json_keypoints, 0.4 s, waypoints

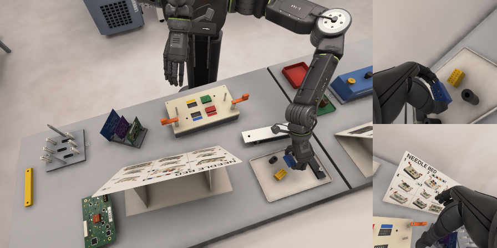R 473 39 344, 0 0 -100, 100 0 0, 81, tips 13 -10 103, 18 89 104, 3 90 105, -11 90 102, -24 88 86. L 595 462 71, 1 1 -100, -87 -50 -1, 39, tips 13 -12 105, 20 -64 105, 5 -64 106, -8 -34 51, -18 -33 46. Base. Camera 875 169 794, -44 -16 -89, -22 97 -7
{"right": {"points": [473.0, 38.8, 463.5, 422.4, 38.9, 343.7, 523.0, 38.6, 343.4], "thumb": [12.5, -10.3, 103.3], "index": [17.8, 89.0, 104.3], "middle": [3.3, 89.6, 105.3], "ring": [-10.6, 89.9, 102.2], "little": [-23.7, 87.8, 85.8]}, "left": {"points": [594.0, 460.8, 191.2, 569.4, 446.7, 70.9, 620.5, 476.3, 71.5], "thumb": [12.7, -12.1, 104.6], "index": [19.5, -64.0, 105.3], "middle": [5.4, -63.6, 105.6], "ring": [-8.1, -33.9, 50.8], "little": [-17.6, -33.1, 45.6]}, "base": [0.0, 0.0, 0.000]}

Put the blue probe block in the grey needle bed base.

{"right": {"points": [472.6, 38.5, 463.0, 422.1, 38.7, 343.0, 522.7, 38.5, 342.9]}, "left": {"points": [569.6, 393.3, 228.5, 548.8, 387.9, 108.4, 591.7, 398.4, 108.6], "thumb": [13.4, -29.9, 101.7], "index": [18.9, -56.3, 104.2], "middle": [5.1, -53.9, 103.2], "ring": [-8.1, -34.9, 47.7], "little": [-17.7, -33.9, 43.5]}}
